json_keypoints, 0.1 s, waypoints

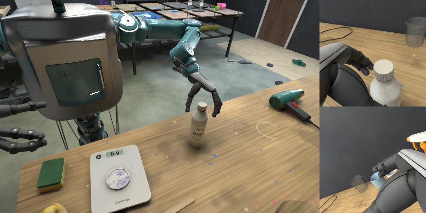R 496 -101 1161, 4 98 -18, 100 -4 0, 96, tips 15 -12 123, 21 106 124, 4 106 125. L 488 361 1030, 42 -36 -84, -66 -75 0, 78, tips 15 0 125, 21 -93 125, 4 -93 126. Camera 875 -9 1433, -71 37 -60, 44 90 3
{"right": {"points": [491.4, -219.3, 1182.6, 437.7, -99.1, 1161.6, 553.7, -103.4, 1161.3], "thumb": [15.0, -12.0, 123.1], "index": [21.2, 105.6, 124.3], "middle": [4.0, 106.3, 125.3]}, "left": {"points": [438.2, 404.2, 1130.6, 455.9, 324.4, 1030.1, 520.1, 398.2, 1030.4], "thumb": [15.1, -0.1, 124.7], "index": [20.7, -93.0, 125.4], "middle": [4.4, -92.8, 125.6]}}

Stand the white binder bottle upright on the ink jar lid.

{"right": {"points": [491.3, -219.6, 1182.7, 437.7, -99.4, 1161.8, 553.6, -103.7, 1161.6]}, "left": {"points": [448.5, 395.9, 1109.4, 466.8, 317.8, 1008.6, 528.5, 388.2, 1008.7], "thumb": [15.1, -3.2, 125.0], "index": [20.7, -90.1, 125.9], "middle": [4.4, -91.3, 125.6]}}
